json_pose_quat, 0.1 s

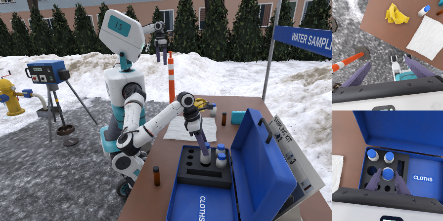R 264 -595 126, 29 -20 -94, -57 -82 0, 44. L 386 213 385, 0 0 -100, 0 -100 0, 128. Base. Camera -165 -1213 667, 34 85 -42, 92 -39 -5
{"right": {"position": [0.264, -0.595, 0.126], "rotation": [0.054, 0.939, -0.295, 0.169], "gripper": 0.044}, "left": {"position": [0.386, 0.213, 0.385], "rotation": [0.000, 1.000, 0.001, 0.000], "gripper": 0.128}, "base": [0.000, 0.000, 0.000]}

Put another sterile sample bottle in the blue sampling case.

{"right": {"position": [0.264, -0.595, 0.121], "gripper": 0.039}}
